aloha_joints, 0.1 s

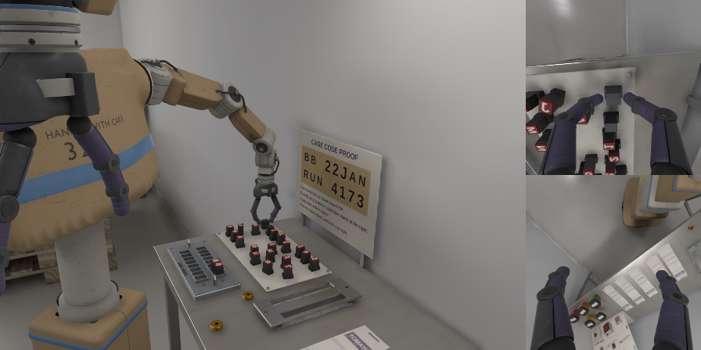R joints 160 36 -146 104 -76 48 47, 338 -371 481, 0 0 -100, 0 100 0, 126, tips 0 -74 146, 0 74 147. L joints 60 70 -121 53 -33 23 -52, 223 667 33, 0 0 -100, 76 65 0, 30, tips 0 23 146, 0 -23 147. Torso joints 704. Base. Camera 580 -618 630, -26 92 -30, 96 28 0
[1.043, 1.226, -2.106, 0.916, -0.570, 0.394, -0.902, 0.24, 0.000, 0.023, 0.146, 0.000, -0.023, 0.147, 2.796, 0.631, -2.544, 1.819, -1.334, 0.839, 0.812, 1.00, 0.000, -0.074, 0.146, 0.000, 0.074, 0.147, 0.704, 0.000, 0.000, 0.000]

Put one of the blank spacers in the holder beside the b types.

[1.042, 1.226, -2.105, 0.918, -0.569, 0.391, -0.901, 0.21, 0.000, 0.020, 0.146, 0.000, -0.021, 0.147, 2.795, 0.631, -2.544, 1.818, -1.334, 0.839, 0.812, 1.00, 0.000, -0.074, 0.146, 0.000, 0.074, 0.147, 0.704, 0.000, 0.000, 0.000]
